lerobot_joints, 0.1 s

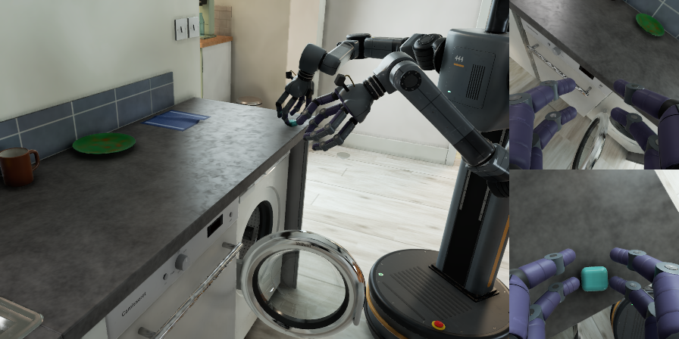R joints 56 83 -61 128 66 -99 -150, 533 -448 936, 9 -34 -93, -97 -22 -1, 45, tips 22 -34 175, 22 31 175, -22 31 175, -22 -31 175. L joints 43 23 -16 97 -139 81 -73, 780 89 1072, 67 -36 -65, -24 -93 26, 50, tips 22 35 176, 22 -34 176, -22 -34 176, -22 34 176. Torso joints 592. Camera 1379 1013 1445, -39 -82 -41, -91 42 3
{"right_j1.pos": 55.9, "right_j2.pos": 83.3, "right_j3.pos": -60.8, "right_j4.pos": 128.0, "right_j5.pos": 65.8, "right_j6.pos": -98.6, "right_j7.pos": -150.2, "right_grip.pos": 30, "right_thumb_x.pos": 22.1, "right_thumb_y.pos": -33.5, "right_thumb_z.pos": 175.4, "right_index_x.pos": 22.1, "right_index_y.pos": 30.8, "right_index_z.pos": 175.1, "right_middle_x.pos": -22.1, "right_middle_y.pos": 30.8, "right_middle_z.pos": 175.1, "right_ring_x.pos": -22.1, "right_ring_y.pos": -31.1, "right_ring_z.pos": 175.1, "left_j1.pos": 43.0, "left_j2.pos": 23.2, "left_j3.pos": -16.5, "left_j4.pos": 97.4, "left_j5.pos": -138.7, "left_j6.pos": 81.2, "left_j7.pos": -72.6, "left_grip.pos": 33, "left_thumb_x.pos": 22.1, "left_thumb_y.pos": 34.5, "left_thumb_z.pos": 176.4, "left_index_x.pos": 22.1, "left_index_y.pos": -34.5, "left_index_z.pos": 176.0, "left_middle_x.pos": -22.1, "left_middle_y.pos": -34.5, "left_middle_z.pos": 176.0, "left_ring_x.pos": -22.1, "left_ring_y.pos": 34.5, "left_ring_z.pos": 176.0, "t1.pos": 591.6}

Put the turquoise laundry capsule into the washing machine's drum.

{"right_j1.pos": 55.0, "right_j2.pos": 83.4, "right_j3.pos": -61.4, "right_j4.pos": 127.6, "right_j5.pos": 64.8, "right_j6.pos": -97.6, "right_j7.pos": -151.3, "right_grip.pos": 36, "right_thumb_x.pos": 22.1, "right_thumb_y.pos": -37.3, "right_thumb_z.pos": 176.4, "right_index_x.pos": 22.1, "right_index_y.pos": 37.3, "right_index_z.pos": 176.3, "right_middle_x.pos": -22.1, "right_middle_y.pos": 37.4, "right_middle_z.pos": 176.3, "right_ring_x.pos": -22.1, "right_ring_y.pos": -37.7, "right_ring_z.pos": 176.3, "left_j1.pos": 43.0, "left_j2.pos": 23.2, "left_j3.pos": -16.5, "left_j4.pos": 97.4, "left_j5.pos": -138.6, "left_j6.pos": 81.2, "left_j7.pos": -72.6, "left_grip.pos": 33, "left_thumb_x.pos": 22.1, "left_thumb_y.pos": 34.5, "left_thumb_z.pos": 176.4, "left_index_x.pos": 22.1, "left_index_y.pos": -34.5, "left_index_z.pos": 175.5, "left_middle_x.pos": -22.1, "left_middle_y.pos": -34.5, "left_middle_z.pos": 175.5, "left_ring_x.pos": -22.1, "left_ring_y.pos": 34.5, "left_ring_z.pos": 175.5, "t1.pos": 591.6}
